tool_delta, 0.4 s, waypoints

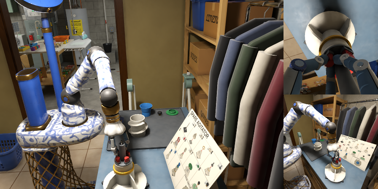R -126 626 828, 10 98 -14, 72 -17 -68, 10, tips 0 -14 146, 11 6 146, -11 6 146. Base. Camera 803, -2 39 92, 100 4 0

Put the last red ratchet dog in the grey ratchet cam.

R500500500500500500501t500499500i501500500m499500500 B500500500
